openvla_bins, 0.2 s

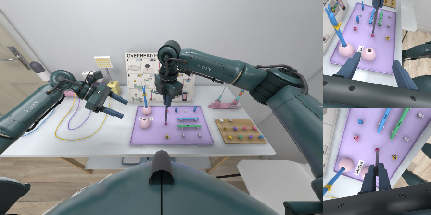R 24 -19 477, 0 70 72, 63 56 -54, 7. L -167 4 461, 76 45 47, 0 72 -69, 70. Base. Head 0 46. Camera 491, 0 -70 -72

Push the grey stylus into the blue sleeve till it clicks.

128 127 127 128 174 175 0 128 128 128 128 128 128 161 128 128 128 128 128
